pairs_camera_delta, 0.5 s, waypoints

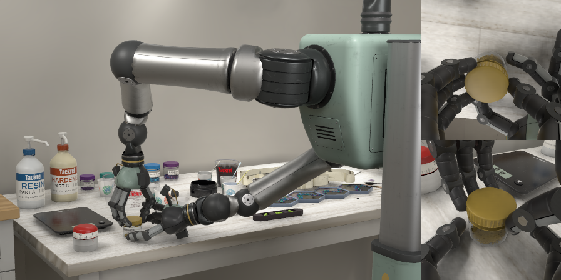R -200 240 1826, -93 27 24, 14 -35 93, 59, tips 0 -39 145, 23 101 130, 0 37 147, -23 98 133. L -207 211 1823, -1 99 16, 82 -8 56, 44, tips 0 27 144, 23 -25 145, 0 -35 147, -23 -25 146. Camera 548, 1 -99 -16

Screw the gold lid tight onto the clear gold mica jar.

R: position x=+0 y=+0 z=+1 grip=-1 thumb thumb_x=+0 thumb_y=+1 thumb_z=+0 index index_x=+0 index_y=+1 index_z=-1 ring ring_x=+0 ring_y=+2 ring_z=-2 | L: position x=+1 y=+3 z=-1 rotation rx=-0.1 ry=+0.1 rz=-0.3 grip=-15 thumb thumb_x=+0 thumb_y=-23 thumb_z=-8 index index_x=+0 index_y=+12 index_z=-3 middle middle_x=+0 middle_y=+22 middle_z=-4 ring ring_x=+0 ring_y=+12 ring_z=-3
